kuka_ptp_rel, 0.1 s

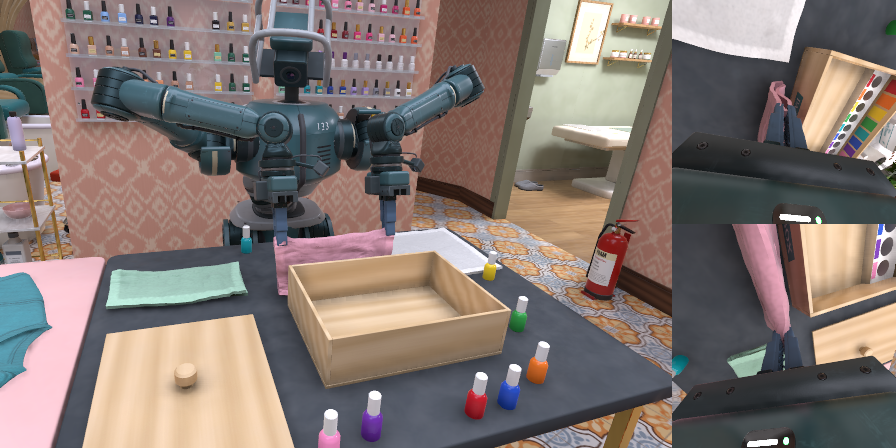R joints 122 36 -111 111 -82 75 -18, 458 -125 116, 27 0 -96, 96 0 27, 4. L joints 130 29 -120 110 -75 67 -18, 458 105 118, 27 1 -96, 96 0 27, 4. Torso joints 254. Base. Camera 1228 -307 457, -87 33 -36, 33 94 6

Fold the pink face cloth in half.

R: PTP_REL {A1 0.20, A2 0.43, A3 -0.63, A4 1.80, A5 -0.74, A6 -0.82, A7 1.40}
R: GRIP(0.0)
L: PTP_REL {A1 0.17, A2 0.06, A3 -0.37, A4 1.58, A5 -0.86, A6 -0.77, A7 1.61}
L: GRIP(0.0)
